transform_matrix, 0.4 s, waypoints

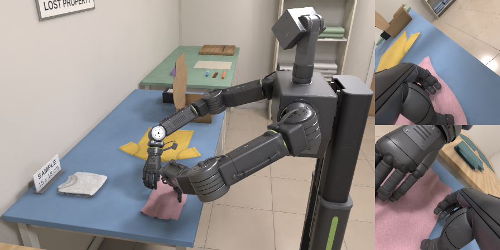R 573 23 39, -1 0 -100, 1 100 0, 44, tips 13 11 104, 17 68 105, 3 68 105, -11 68 102, -23 70 92. L 462 55 12, 0 0 -100, 1 100 0, 44, tips 13 -11 104, 18 -68 105, 3 -68 105, -10 -68 102, -23 -69 91. Base. Camera 246 1091 821, 16 -89 -42, -98 -17 -1
right matrix: -1.000 0.009 -0.011 0.573 0.009 1.000 0.000 0.023 0.011 0.000 -1.000 0.039; gripper: 0.044; thumb: 0.013 0.011 0.104; index: 0.017 0.068 0.105; middle: 0.003 0.068 0.105; ring: -0.011 0.068 0.102; little: -0.023 0.070 0.092
left matrix: -1.000 0.011 0.001 0.462 0.011 1.000 -0.004 0.055 -0.001 -0.004 -1.000 0.012; gripper: 0.044; thumb: 0.013 -0.011 0.104; index: 0.018 -0.068 0.105; middle: 0.003 -0.068 0.105; ring: -0.010 -0.068 0.102; little: -0.023 -0.069 0.091
base: 0.000 0.000 0.000

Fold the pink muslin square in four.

right matrix: -1.000 0.012 -0.003 0.576 0.012 1.000 -0.001 0.052 0.003 -0.001 -1.000 0.015; gripper: 0.045; middle: 0.004 0.068 0.105; little: -0.023 0.069 0.092
left matrix: -1.000 0.011 0.002 0.462 0.011 1.000 0.003 0.055 -0.002 0.003 -1.000 0.010; gripper: 0.046; thumb: 0.013 -0.010 0.104
base: 0.000 0.001 0.000
